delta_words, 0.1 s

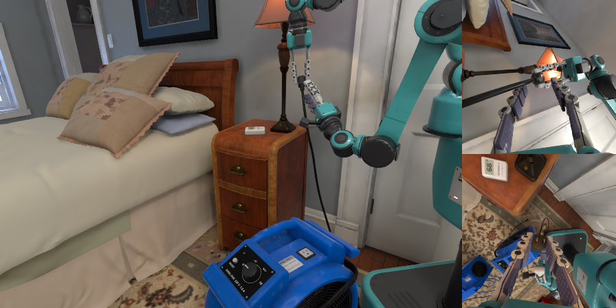R 258 90 1038, 11 99 7, 98 -9 -18, 27. L 271 133 976, -21 -51 83, -16 -82 -54, 53. Camera 1052, -2 34 94, 100 5 0

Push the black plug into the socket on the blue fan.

R up 1 tipaway 0 close 12 L right 1 down 2 away 6 tipaway 5 tipright 2
